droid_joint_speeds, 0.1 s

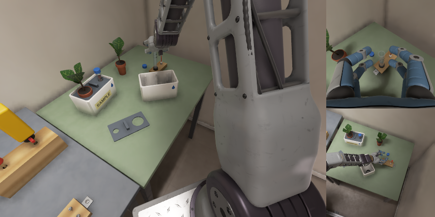R joints 4 32 111 6 -18 85, 1017 -56 166, 81 -9 -58, -11 -99 0, 40, tips 18 -28 147, 18 28 147, -18 28 147, -18 -28 147. Torso joints 370. Base. Camera 300 163 539, 62 -23 -75, -34 -94 0

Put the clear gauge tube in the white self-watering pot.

[0.00, 0.21, -0.22, 0.00, 0.01, 0.00, 0.69, 0.000, 0.000, 0.000, 0.000, 0.000, 0.000, 0.000, 0.000, 0.000, 0.000, 0.000, 0.000, 0.000, 0.000, 0.000, 0.00]
